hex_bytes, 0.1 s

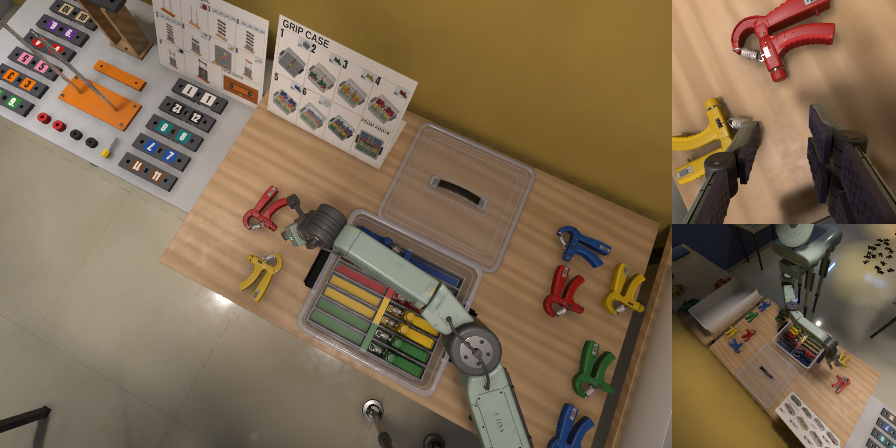R -115 939 219, -37 91 18, 81 23 53, 36. Base. Camera 1090, 0 97 24, 100 0 0

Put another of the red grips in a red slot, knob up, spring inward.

83A7CA9077E69006C0B28800800800
